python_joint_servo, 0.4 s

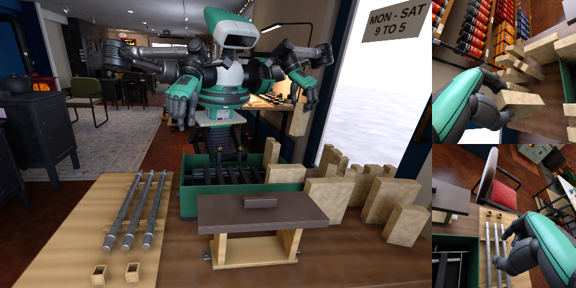R joints 143 73 -123 124 -111 94 -88, 459 -332 284, 1 -1 -100, 70 -71 1, 20, tips 15 23 124, 15 71 126, 7 43 74, -10 40 66, -22 39 59. L joints 124 38 -97 118 75 -100 84, 458 112 311, -4 21 -98, -98 -22 0, 25, tips 15 -28 123, 23 -68 125, 6 -68 125, -10 -42 56, -22 -41 51. Torso joints 245. Base. Camera 996 -485 455, -84 39 -38, 41 91 4
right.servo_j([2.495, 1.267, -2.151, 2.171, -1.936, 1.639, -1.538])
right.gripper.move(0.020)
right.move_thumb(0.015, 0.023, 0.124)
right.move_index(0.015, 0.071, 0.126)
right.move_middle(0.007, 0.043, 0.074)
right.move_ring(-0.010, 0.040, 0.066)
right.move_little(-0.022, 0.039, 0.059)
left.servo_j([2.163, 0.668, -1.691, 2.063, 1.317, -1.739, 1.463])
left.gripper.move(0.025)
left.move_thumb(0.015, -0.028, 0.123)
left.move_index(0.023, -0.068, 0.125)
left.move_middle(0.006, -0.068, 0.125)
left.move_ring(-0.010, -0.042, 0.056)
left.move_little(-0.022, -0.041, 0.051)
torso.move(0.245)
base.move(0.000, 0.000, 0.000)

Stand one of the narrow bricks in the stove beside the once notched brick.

right.servo_j([2.493, 1.268, -2.153, 2.172, -1.939, 1.636, -1.537])
right.move_index(0.015, 0.072, 0.125)
right.move_middle(0.007, 0.044, 0.074)
right.move_ring(-0.010, 0.040, 0.065)
left.servo_j([2.188, 0.533, -1.593, 2.125, 1.381, -1.684, 1.400])
left.gripper.move(0.011)
left.move_thumb(0.016, -0.044, 0.119)
left.move_index(0.022, -0.060, 0.123)
left.move_middle(0.005, -0.061, 0.121)
left.move_ring(-0.010, -0.042, 0.057)
left.move_little(-0.021, -0.040, 0.052)
